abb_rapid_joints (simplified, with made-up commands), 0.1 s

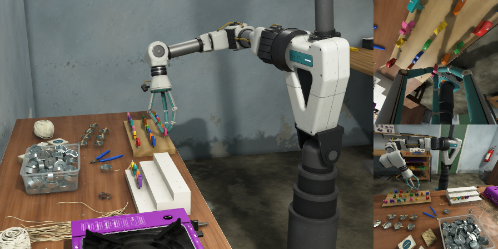R joints 107 103 -110 102 -74 81 -7, 361 -457 54, 0 34 -94, -100 -6 -2, 12, tips 0 -13 200, 11 6 200, -10 6 200. Torso joints 253. Base. Camera 894 1190 647, -33 -89 -31, -94 35 0
MoveAbsJ [107.3,102.6,-110.2,102.2,-74.3,80.8,-6.7], v10, fine, tool0;
g_MoveTo 11.9;
Set_thumb [0.0,-12.8,200.4];
Set_index [11.0,6.4,199.6];
Set_middle [-10.0,5.8,200.0];
Set_torso [253.4];
Set_base [0.0,0.0,0.0];

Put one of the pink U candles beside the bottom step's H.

MoveAbsJ [107.2,102.7,-110.4,102.3,-74.4,80.5,-6.8], v20, fine, tool0;
g_MoveTo 5.4;
Set_thumb [0.0,-12.9,200.1];
Set_index [6.0,3.4,199.6];
Set_middle [-5.0,2.8,200.0];
Set_base [0.0,0.1,0.0];
